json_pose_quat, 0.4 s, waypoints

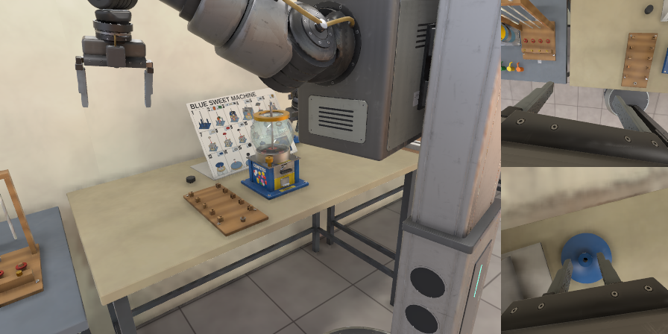R 717 -495 52, 34 -6 -94, -17 -99 0, 46. L 424 401 382, 19 8 -98, -34 -93 -14, 110. Base. Camera -277 669 497, 69 -62 -37, -68 -73 -7
{"right": {"position": [0.717, -0.495, 0.052], "rotation": [0.017, 0.981, -0.085, 0.172], "gripper": 0.046}, "left": {"position": [0.424, 0.401, 0.382], "rotation": [0.058, -0.978, 0.178, -0.087], "gripper": 0.110}, "base": [0.000, 0.000, 0.000]}

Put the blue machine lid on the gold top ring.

{"right": {"position": [0.720, -0.495, 0.034], "rotation": [0.017, 0.981, -0.084, 0.173]}, "left": {"position": [0.424, 0.401, 0.381]}}
